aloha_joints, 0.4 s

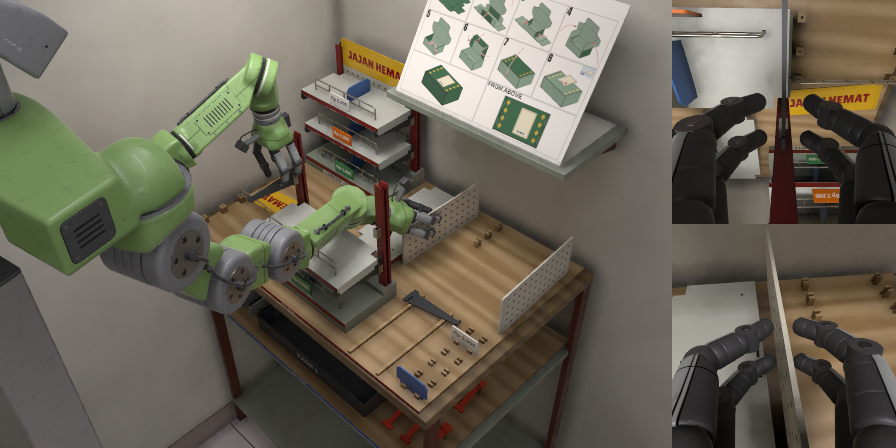R joints -7 33 19 23 117 40 -39, 804 -217 949, 77 -35 -54, -37 -93 8, 15, tips 18 -16 147, 18 15 146, -18 16 147, -18 -16 147. L joints -15 21 63 27 129 135 42, 618 59 1102, 9 -1 -100, 22 97 1, 31, tips 19 24 147, 18 -23 147, -18 -23 146, -18 23 146. Torso joints 828. Base. Camera -357 -872 2062, 60 48 -64, 58 -81 -6
[-0.259, 0.370, 1.104, 0.471, 2.252, 2.351, 0.726, 0.25, 0.019, 0.024, 0.147, 0.018, -0.023, 0.147, -0.018, -0.023, 0.146, -0.018, 0.023, 0.146, -0.131, 0.574, 0.337, 0.403, 2.034, 0.690, -0.685, 0.12, 0.018, -0.016, 0.147, 0.018, 0.015, 0.146, -0.018, 0.016, 0.147, -0.018, -0.016, 0.147, 0.828, 0.000, 0.000, 0.000]

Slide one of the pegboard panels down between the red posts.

[-0.259, 0.369, 1.104, 0.472, 2.252, 2.351, 0.726, 0.24, 0.019, 0.024, 0.147, 0.018, -0.024, 0.146, -0.018, -0.023, 0.146, -0.018, 0.024, 0.146, -0.131, 0.574, 0.337, 0.404, 2.033, 0.691, -0.685, 0.06, 0.018, -0.011, 0.147, 0.018, 0.011, 0.146, -0.018, 0.011, 0.147, -0.018, -0.010, 0.147, 0.828, 0.000, 0.000, 0.000]
